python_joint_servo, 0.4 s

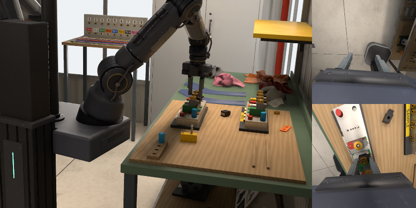R joints 49 24 41 101 -40 62 7, 427 -360 128, 0 0 -100, 3 -100 0, 33. L joints 26 2 7 115 -23 58 3, 336 359 168, 0 1 -100, 18 -98 -1, 70. Torso joints 540. Base. Camera -1213 -973 562, 87 42 -27, 44 -90 4
right.servo_j([0.849, 0.421, 0.711, 1.765, -0.701, 1.090, 0.122])
right.gripper.move(0.033)
left.servo_j([0.458, 0.039, 0.128, 2.007, -0.408, 1.015, 0.054])
left.gripper.move(0.070)
torso.move(0.540)
base.move(0.000, 0.000, 0.000)

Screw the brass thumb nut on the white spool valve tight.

right.servo_j([0.974, 0.474, 0.892, 1.766, -0.791, 1.144, -0.754])
left.servo_j([0.457, 0.038, 0.129, 2.006, -0.407, 1.017, 0.054])
